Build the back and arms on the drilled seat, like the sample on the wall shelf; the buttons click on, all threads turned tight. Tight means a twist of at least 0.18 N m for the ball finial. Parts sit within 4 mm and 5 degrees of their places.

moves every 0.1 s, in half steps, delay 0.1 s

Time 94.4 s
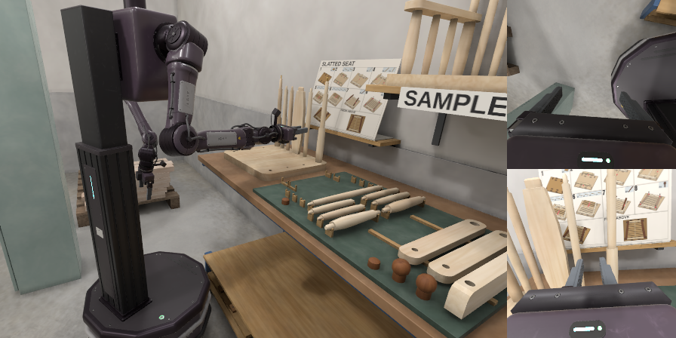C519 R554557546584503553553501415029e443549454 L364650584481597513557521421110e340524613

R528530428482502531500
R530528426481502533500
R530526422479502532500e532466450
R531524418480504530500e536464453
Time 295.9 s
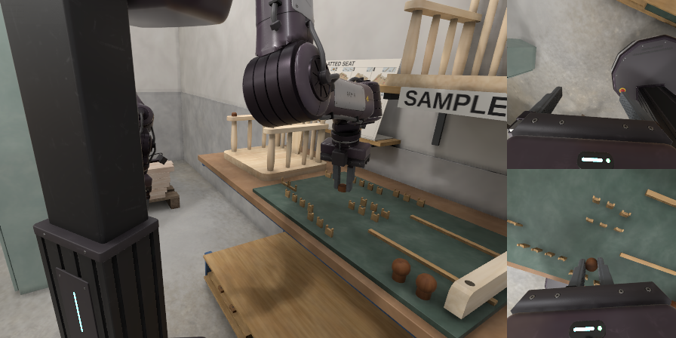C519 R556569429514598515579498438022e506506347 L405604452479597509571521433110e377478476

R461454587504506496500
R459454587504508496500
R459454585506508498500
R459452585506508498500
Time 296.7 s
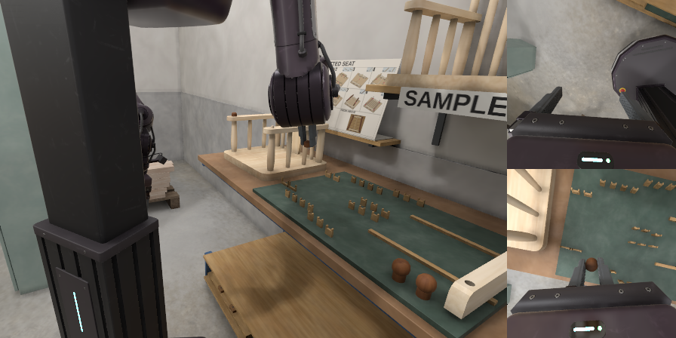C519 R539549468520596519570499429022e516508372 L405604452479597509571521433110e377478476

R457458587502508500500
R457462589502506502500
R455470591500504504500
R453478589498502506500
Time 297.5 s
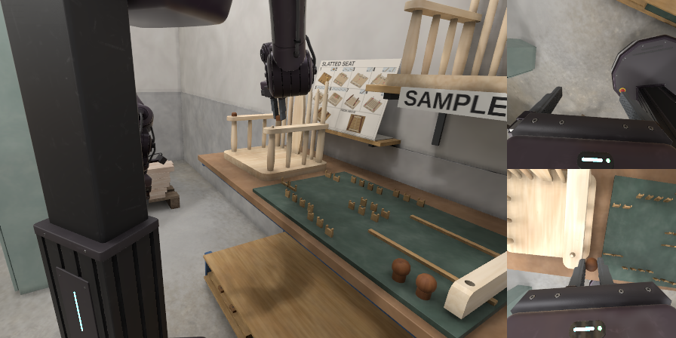C519 R519539507515598513566499425022e513496412 L405604452479597509571521433110e377478476

R484518529500498506500
R493522511
R498516502
R502504498500500500500
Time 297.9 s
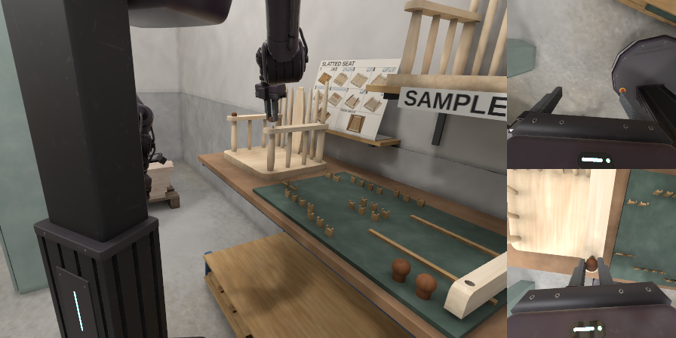C519 R516543514512599512567500426022e512493417 L405604452479597509571521433110e377478476

hold
hold
hold
hold
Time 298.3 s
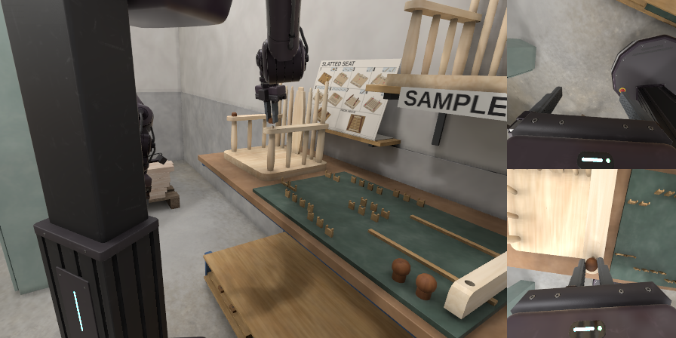C519 R516543514513599512567500426022e512493417 L405604452479597509571521433110e377478476

hold
hold
hold
R502498494
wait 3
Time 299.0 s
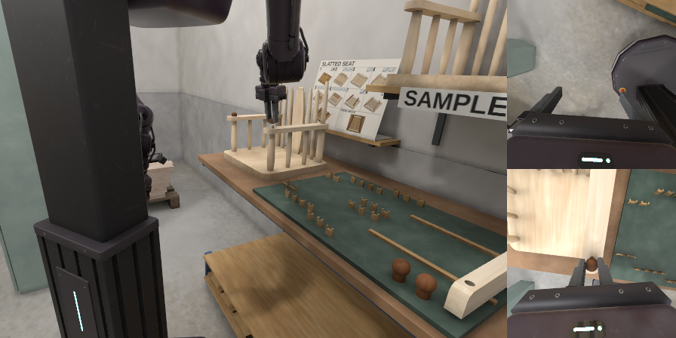C519 R516543513513599511567500426022e512494417 L405604452479597509571521433110e377478476

R502500496
R504504496
R506508496
R504510496502500498500
R502510496
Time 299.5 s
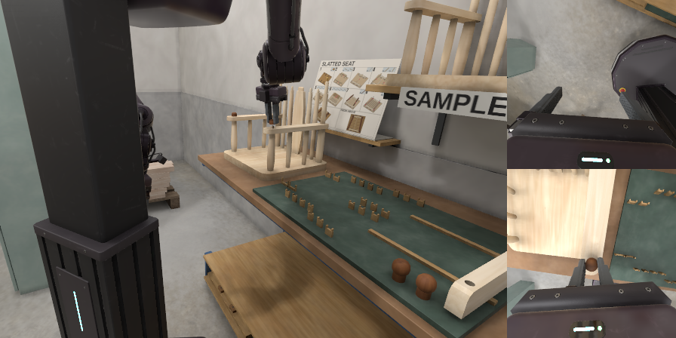C519 R517545513513599512567500426022e513494416 L405604452479597509571521433110e377478476

R502510496
R500508498
R500508498
R500510498
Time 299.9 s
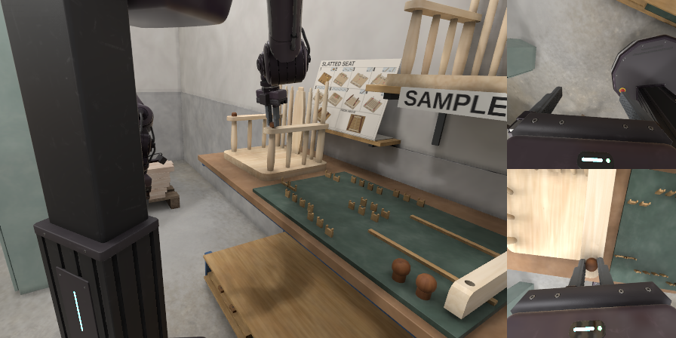C519 R517547513513598512567500426022e513494416 L405604452479597509571521433110e377478476

R500510496
R502516494
R502516494
hold
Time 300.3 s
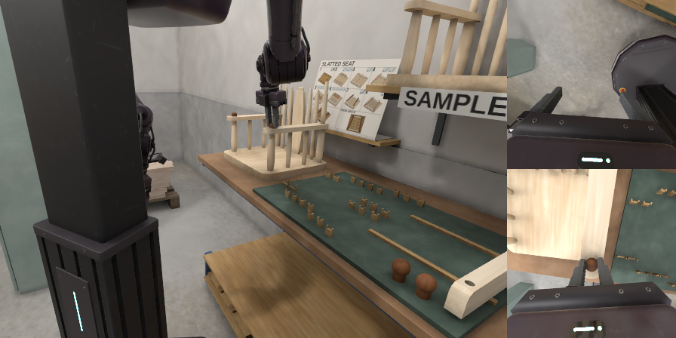C519 R517548514514598513567501426022e513494416 L405604452479597509571521433110e377478476

hold
R502500498500500500500
hold
hold
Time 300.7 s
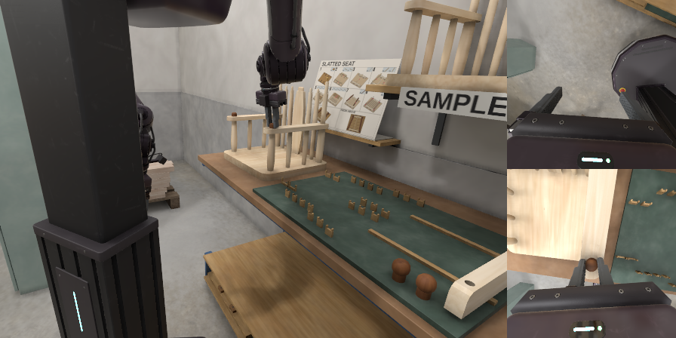C519 R517548514514598513567501426022e513494416 L405604452479597509571521432110e377478476

hold
hold
R500498496
hold
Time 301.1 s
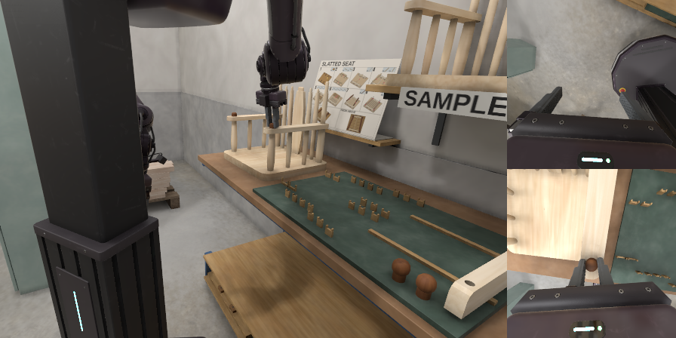C519 R517548514514598513567500426022e513494416 L405604452479597509571521433110e377478476

hold
hold
R500498498500500500522
hold
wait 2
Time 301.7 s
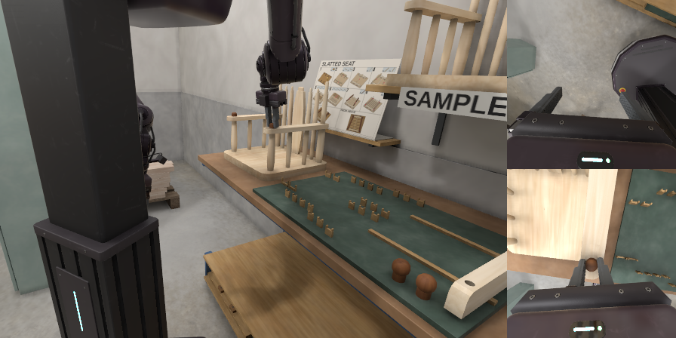C519 R517548514514598513567500426022e513494416 L405604452479597509571521433110e377478476

R502498496
hold
hold
R498490494
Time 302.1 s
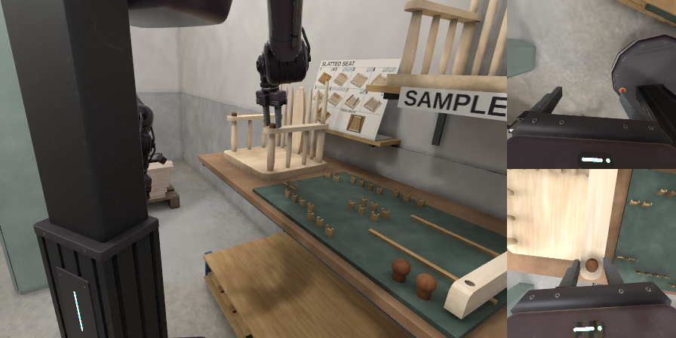C519 R517548514514598513567500426044e513494416 L405604452479597509571521433110e377478476

R495476488
R495458486
R497446484
R502452478
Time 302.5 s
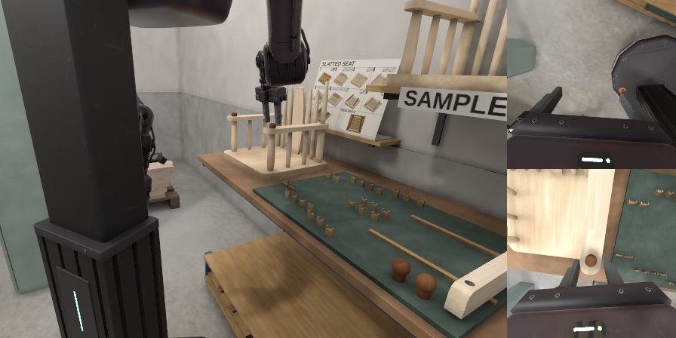C519 R516541512514598513567500426044e512495414 L405604452479597509571521433110e377478476

R512468471502502498500
R525490458
R537504443502502496500
R546514429504504496500
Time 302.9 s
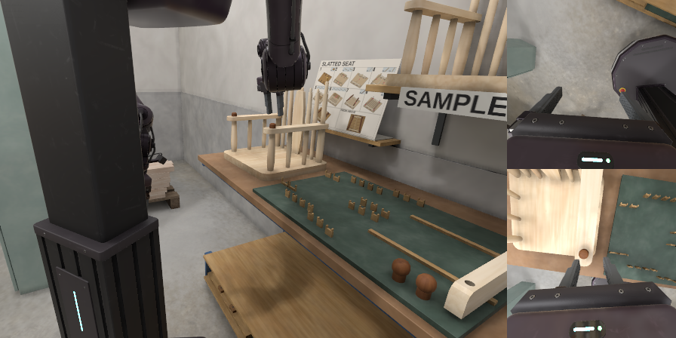C519 R520536505515598514566501425044e514500406 L405604452479597509571521432110e377478476

R555520420504506494500
R557524414504506494500
R557522414504504494500
R557522414502504494500
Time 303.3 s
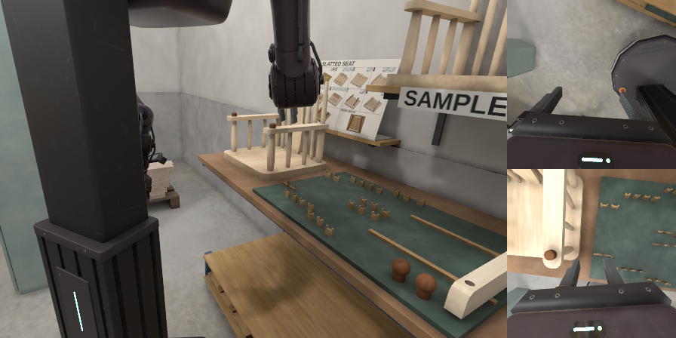C519 R531541488519597517564501423044e517507387 L405604452479597509571521432110e377478476

R559522414502506494500
R559522414504504494500
R559520414504504494500
R559520414502504496500
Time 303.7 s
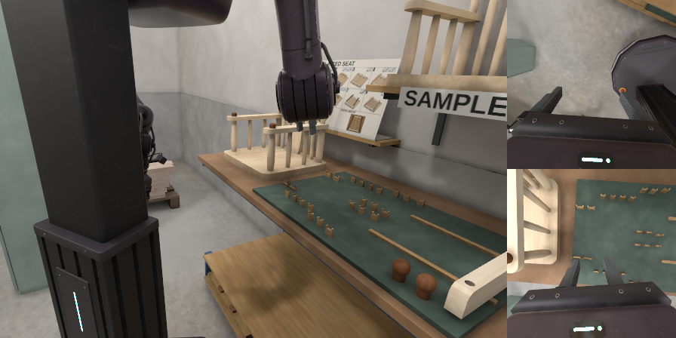C519 R544545469524595519561501421044e518508368 L405604452479597509571521433110e377478476

R559518414502504496500
R557518414502504494500
R559518414502504494500
R561518417502504496500
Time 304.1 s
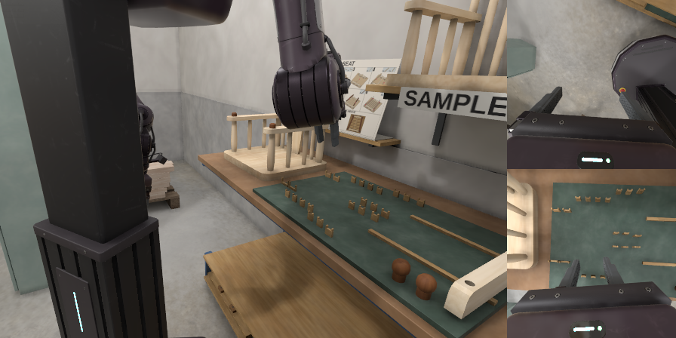C519 R557550450528594521559500419044e514506352 L405604452479597509571521433110e377478476

R559520416502504496500e478490454
R559518416500504496500e481488458
R559518414500504496500
R557520416502504496500
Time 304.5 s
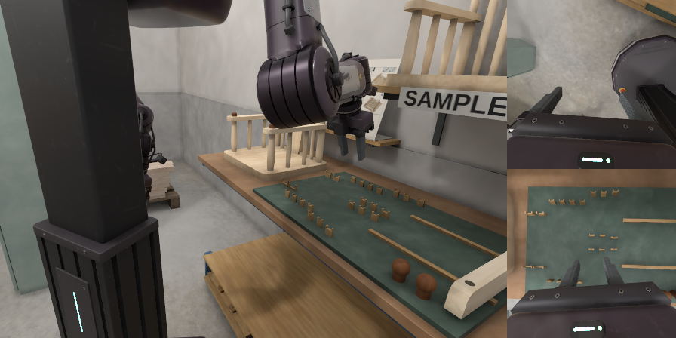C519 R570554432531593521557500418044e508504343 L405604452479597509571522433110e377478476

R559520416502504496500
R559520414502504496500
R557522414502504496500
R557524416502504496500e504488472
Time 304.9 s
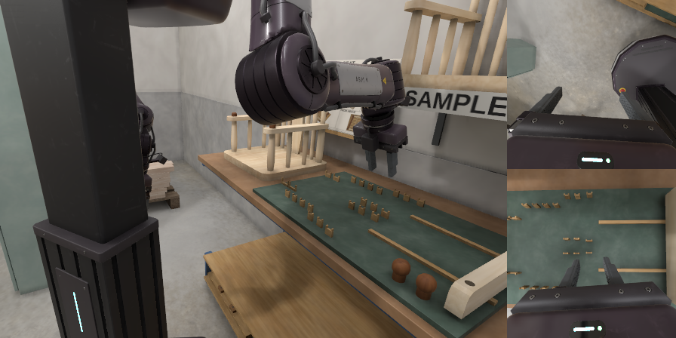C519 R583559414534591522554500416044e503502338 L405604452479597509571521433110e377478476

R557524416502504496500
R559524416502504496500
R557526416502504496500
R555524416502504494500
